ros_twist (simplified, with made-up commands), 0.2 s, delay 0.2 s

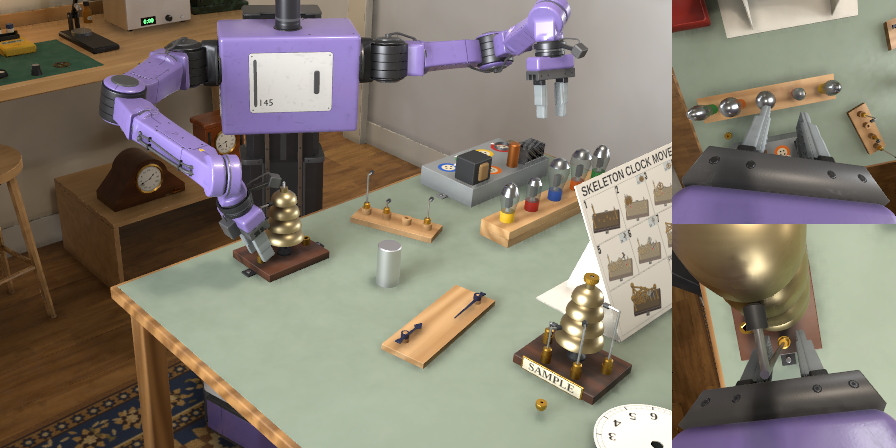R 554 -108 48, -21 35 -91, 85 53 0, 34. L 375 557 259, 29 6 -96, 20 -98 0, 38. Base. Camera 2053 -204 917, -87 15 -47, 15 99 3

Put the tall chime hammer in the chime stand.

right_twist: {linear: {x: 0.028, y: -0.044, z: 0.067}, angular: {x: 0.00, y: 0.00, z: 0.02}}
right_gripper: {position: 0.034}
left_twist: {linear: {x: 0.000, y: 0.000, z: 0.000}, angular: {x: 0.00, y: 0.00, z: 0.00}}
left_gripper: {position: 0.038}
cmd_vel: {linear: {x: 0.000, y: 0.000}, angular: {z: 0.00}}
